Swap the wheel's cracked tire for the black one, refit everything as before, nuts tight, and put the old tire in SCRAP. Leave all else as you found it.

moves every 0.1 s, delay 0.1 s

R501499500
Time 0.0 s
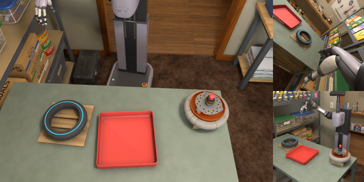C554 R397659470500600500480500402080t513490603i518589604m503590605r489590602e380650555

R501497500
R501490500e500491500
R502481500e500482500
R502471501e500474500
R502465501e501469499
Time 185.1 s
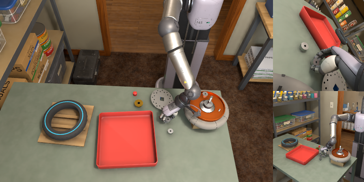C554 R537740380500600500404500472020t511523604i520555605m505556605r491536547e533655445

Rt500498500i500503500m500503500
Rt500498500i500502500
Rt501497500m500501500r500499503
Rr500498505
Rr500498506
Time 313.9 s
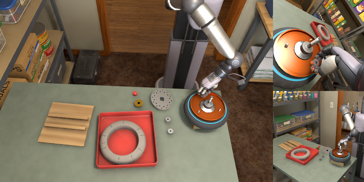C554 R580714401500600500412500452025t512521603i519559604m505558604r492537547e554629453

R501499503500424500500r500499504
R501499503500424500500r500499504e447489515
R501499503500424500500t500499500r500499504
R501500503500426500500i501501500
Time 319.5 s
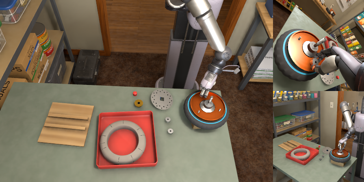C554 R579714401500600500432500427017t512524604i521554606m505553605r492536546e551621458

R503499500500576500500
R503499500500571500500t502513496i498492497m500495498
R503499500500552500500t501504499i499498499m500498499
R502499501500526500500t500499500i500501500m500501500
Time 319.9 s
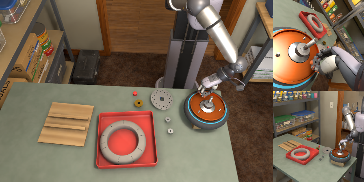C554 R580714401500600500400500499017t512524604i521554605m505554605r492536546e561631452

R502499501500489500500t501498500i500502500m500502500
R501499501500457500500t501496500i500503500m500503500
R501499501500436500500t501496500i500503500m500503500
R501499501500427500500m500503500
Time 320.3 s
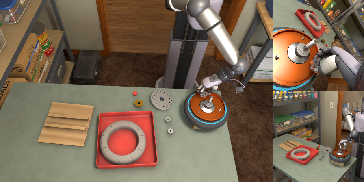C554 R580714401500600500401500488024t513521604i521557606m505557605r492536546e561633452

R501499502500425500500t500499500i500503500r500499501
R501499502500424500500i500502500r500499504
R501499503501424500500i499501500r500498505
R501499503501424500500r500498505
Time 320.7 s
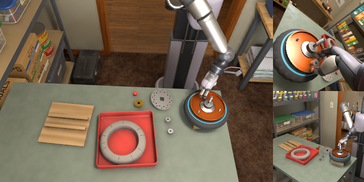C554 R580714401500600499441499420028t513519604i521560606m505559605r492535549e551622457

R501500503500424500500r500499505
R501500503500426500500r500500504
R501500503500433500500
R501500501500442500500
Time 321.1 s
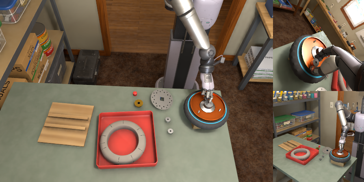C554 R580715401500600501518501402028t513519604i520560606m505559605r492533555e536619460

R502498499499450499500m501501500e544484507
R502496498498454499500
R502496500499451499500
R499499502501445500500e516513488
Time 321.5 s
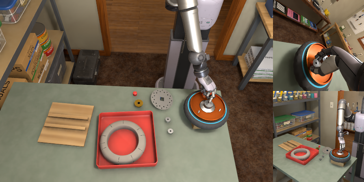C554 R580714401500600499568500427028t513519604i520560606m506560605r492534555e544615463

R499500502501437500500
R500500502501431501500
R500500502501427501500e508538472
R499500501501425501500t500503500i500495499m500497500
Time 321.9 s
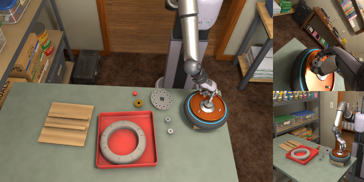C554 R580714401500600499599500486029t513519604i520560606m506560605r492534555e547621458

R499500502501424501500t500504500i500494499m500495500
R500500501501426500500t500504500i500494500
R500499501501444500500t500499500i500496500m500495500
R500499501501465500500t500505499i500499499m499499499
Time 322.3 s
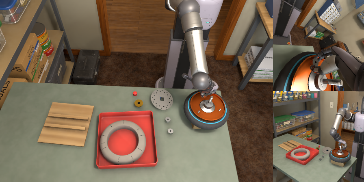C554 R580715401500600499578500563021t513521604i520555605m506555605r492534555e551635449

Rt501513497i499495498m499496498r500500498
hold
R500498502r500500497
Rt501512497i499492498m500494498
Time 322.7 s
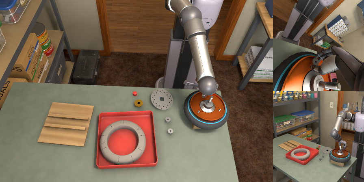C554 R580715401500600500563500578018t513524604i520556605m505554604r492534553e554642447

Rt501513496r500500498
Rt501515496i499491498m500493498r500500498
R500498501500502500500t501518494i499490497m500493497r500500498
R500499501500521500500r500500498e495486505
R500499502499543500500t501517495m500493498r500500498
R500498502499562500500t501513496i499493498m500495498r500501498
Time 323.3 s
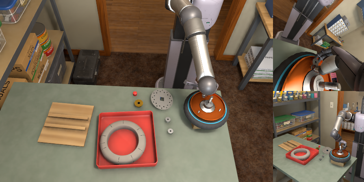C554 R580715401500600500566500575017t512524604i520554605m505553604r492534550e554641447

R500498502500572500500t503513496e483451525
R500498502500575500500t504515496i499492498m500494498r500501499
R501498502500577500500t505518495i498491498m500493498r500501499
R501498502500577500500t505520494i498491497m500492497e495461529
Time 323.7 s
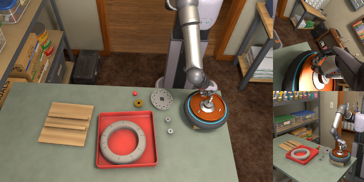C554 R580715401500600500599500514017t511523604i520554605m505553604r492535548e549627454

R501499502500576499500i498491497r500501499
R501499502500571500500t505521493m500493497
R501500504501564500500
R501500504501560501500e454507501
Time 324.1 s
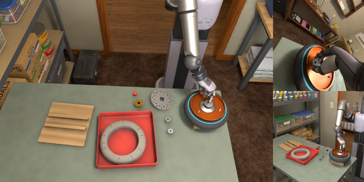C554 R580715401501600499578499437017t511523604i520553605m505552605r492536547e545617462

R502499504501563500500
R502498503500568500500
R503498502499573500500t506518494i498489497
R504498501499575500500
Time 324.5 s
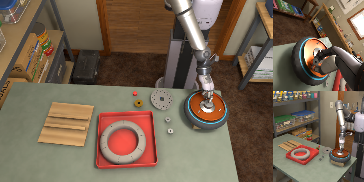C554 R579715401500600501520501402017t511525604i520555605m505554605r492536547e536618461

R504499501499576500500
R504499501499576500500
R504499500499576500500
R504499500500577500500
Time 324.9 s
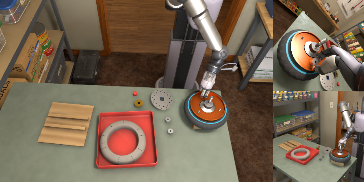C554 R579715401500600500442500418017t512524604i519555605m505553605r492536547e549621458

R504499500500577500500
R504499500500572500500t503514496i499492498m500495498
R503499500500553500500t501504499i500498499m500498499
R503499500500526500500t500499500i500501500m500501500
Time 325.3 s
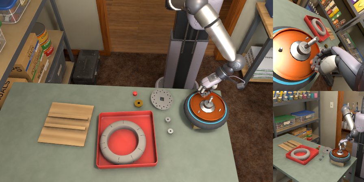C554 R580715401500600500401500487017t512524604i519555606m505553605r492536547e560632452

R502499499500489500500t500498500i500502500m500502500
R501499499500459500500t501497500i499503500m500503500
R500499499500438500500t501496500i499503500m500503500
R500499501500429500500
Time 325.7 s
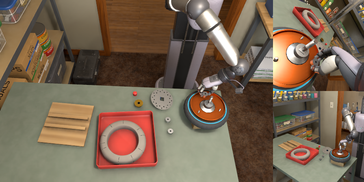C554 R580715401499600500400499495022t512522604i520557606m505556605r492536547e560633451

R501499502500426500500m500502500r500499501
R501499503500425500500i501501500r500499504
R501500503501425500500r500498506
R501500503501425500500i501500500m500501500r500498505
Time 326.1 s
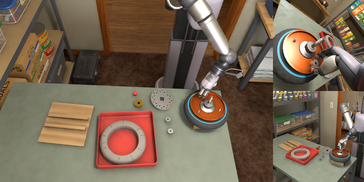C554 R579714401499600499433499426028t513519604i519560606m505559605r492535548e550623456

R501500503501425500500r500499504
R501499502500428500500r500500503
R501499502500438500500t500501500
R501500502500449500500e506489509
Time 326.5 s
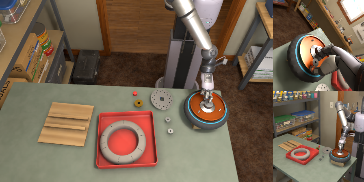C554 R580715401499600501508501400028t513518604i520560606m505559605r492533554e534620460

R502500500499457499500e546480509
R502498498499459499500m501502500e561482507
R502496497498451499500m501501500
R501497499500441500500e532510489
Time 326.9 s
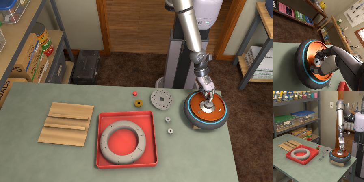C554 R580715401500600500557500418028t513519604i520560606m505560605r492534555e542616463

R499499502501432501500
R498500503502427501500e509531475
R499501502501425501500
R499500502501425501500
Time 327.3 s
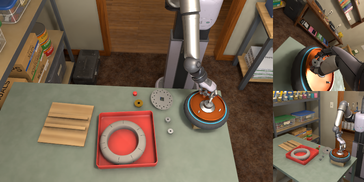C554 R580714400500600499596500473028t513519604i520560606m506560605r492534555e549620458

R499500502501425501500e513548473
R499500502501426501500t500504500i500494499m500496500
R500499502501426501500m500495500
R501499502501429501500t500504500i500494500
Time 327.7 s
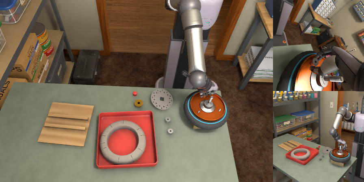C554 R579715401500600499585501552026t513520604i520558606m506559605r492534555e553635450

R501498501501447500500t500504500i500501500m500496500
R500498501501471500500t500503499i499498499m499499499
R499499501500508500500t500510497i499494498m499496498r500500499
R499499501500539500500t501516495i499490497m499493497r500500497
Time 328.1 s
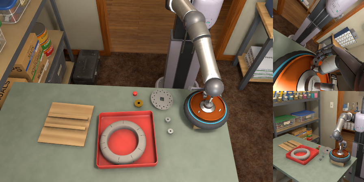C554 R580715401500600500538500593020t513523604i520557605m506555605r492534555e559648446

R500498501499561500500t501517494i499490497m500492497
R500498502500572500500t502517494i498490497m500491497
R501498502500575500500i498490497r500500498
R501498502500576499500r500500498
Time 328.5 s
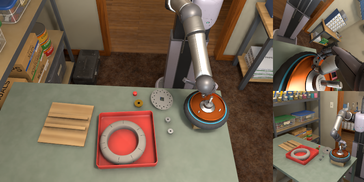C554 R579715401499600499578501563017t512525604i521555605m505555605r492534552e552638448

R501498501500576499500r500500498
R501498501500576500500e490459529
R501498501500576500500t503518494m500493497r500500498
R501498501500575500500
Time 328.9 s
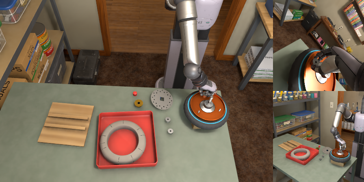C554 R580715401500600500599500485017t512524604i520554605m505553605r492534550e546623456

R501499501499569500500
R501499502500563501500t503519494m500494498r500501499e457502505
R501499502501561501500
R501498502501564501500
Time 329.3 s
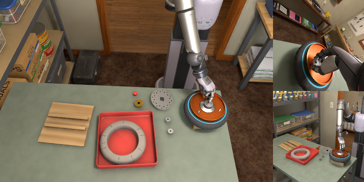C554 R580715401501600499560499420017t512524604i520554605m505553604r492534548e539617462

R501498501500569500500
R502498500499573500500m500492497r500501499
R502498500499575500500
R502498500499575501500
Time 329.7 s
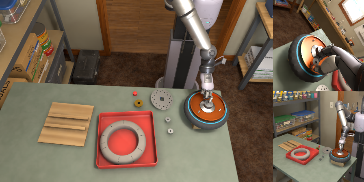C554 R580715401500600501492501400017t512524604i520554605m505554605r492535548e538620460

R502499500499575501500
R502499500499575501500
R502499500499575500500
R502499500500575500500
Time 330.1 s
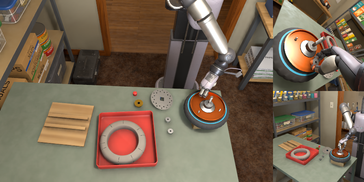C554 R580715401500600500421500438017t512524604i520554605m506554605r492536547e552625455

R502499500500568500500t502511497i499495499m500496498
R501499500500548500500t501502500i500499500m500499500
R501499500500527500500t501499500i500501500m500501500
Rt502497500i500502500m500501500
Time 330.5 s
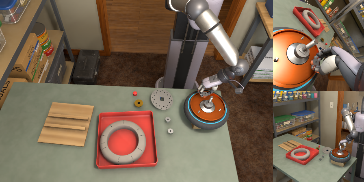C554 R580715401500600500400500508019t510524604i521555605m506555605r492536547e560636450

R501499501500504500500t502496500i500504500m500503500
Ri500503500
Ri500501500
Rm500501500r500499503
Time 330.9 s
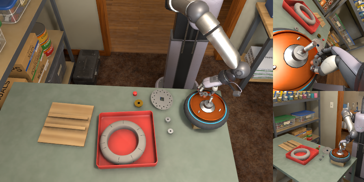C554 R580715401500600500402500518026t512520604i521558605m506558606r492536547e561638449

Ri499500500r500499504
R500499500500493500500i499501500r500499505
R500499500500474500500r500499505e497483507
R500499501500455500500i500501500r500499504
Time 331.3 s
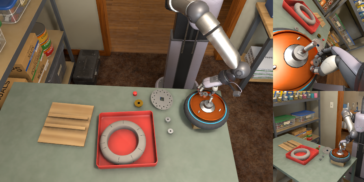C554 R580715401500600500401500517027t512519604i520559605m506559606r492535551e561638449

R500499502500442500500
R500499503500436500500
R501499502500434500500r500500501
R501499502500434500500
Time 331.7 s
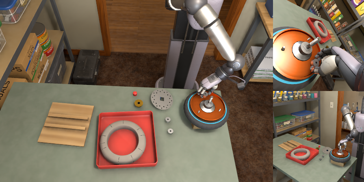C554 R580715401500600500407500464027t512519604i520560605m506559606r492534555e557629453

R501499502500434500500
R501499502500434500500t500505500i500495500m500494500
R501499502500434500500
R501499503500441500500i500495500
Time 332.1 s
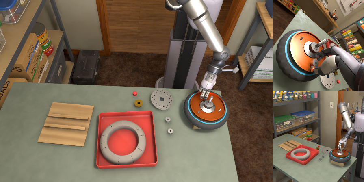C554 R580715401500600500454500411026t512520604i520559605m506558606r492534556e545621457

R500499502500458500500t500502500i500499500m499498499
R500499502500482500500t500509498i499497499m499495498r500500498
R501499501500511500500t501516495i499492497m499492496
R502499501500528500500t501518494i499490497m500491496r500500497
